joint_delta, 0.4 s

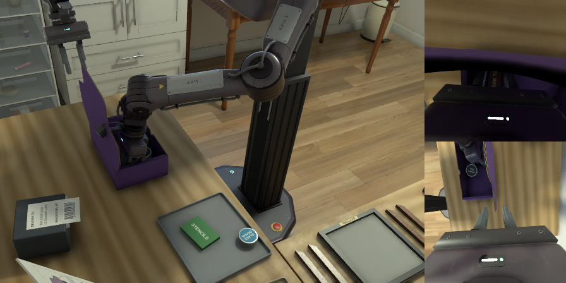R joints 86 21 -92 61 -73 16 41, 597 -58 1031, -4 37 -93, 100 1 -4, 31. L joints 46 31 -66 71 -59 -39 109, 549 173 820, 22 0 -98, 2 -100 0, 36. Torso joints 843. Base. Camera 788 1008 1623, -41 -66 -63, -88 48 7

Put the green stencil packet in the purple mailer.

R500500500501500500500500 L510537534594405483582500 B500500500
